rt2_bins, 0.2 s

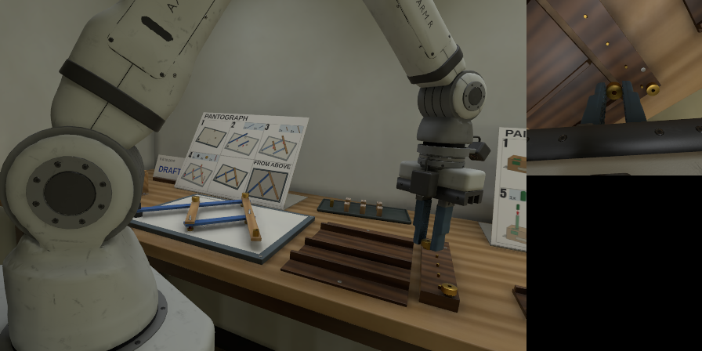R 503 -202 859, 0 0 -100, -25 -97 0, 19. Camera -25 -360 1038, 68 71 -18, 73 -68 5

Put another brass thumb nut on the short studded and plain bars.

0 112 160 132 129 129 207 230
